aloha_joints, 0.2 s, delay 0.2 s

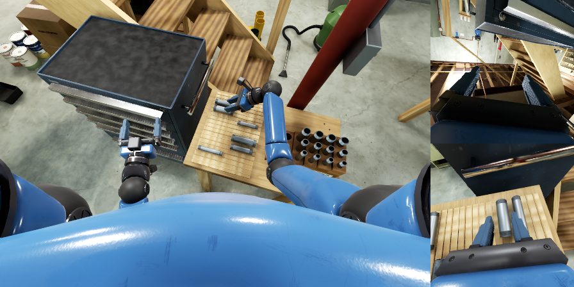R joints 0 20 80 43 -85 109, 605 -65 894, 21 68 -71, 96 -29 0, 39. L joints 5 -44 143 2 -12 -2, 397 244 1078, 99 9 -5, -9 100 0, 94. Torso joints 698. Base. Head 0 66. Camera 90 0 1601, 41 0 -91, 0 -100 0
[0.096, -0.762, 2.499, 0.038, -0.218, -0.041, 1.00, 0.000, 0.351, 1.391, 0.744, -1.487, 1.899, 0.42, 0.698, 0.000, 0.000, 0.000, 0.002, 1.149]

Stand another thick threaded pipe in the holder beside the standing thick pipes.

[0.099, -0.761, 2.498, 0.050, -0.218, -0.052, 1.00, -0.028, 0.360, 1.356, 0.737, -1.448, 1.901, 0.42, 0.698, 0.000, 0.000, 0.000, 0.001, 1.149]
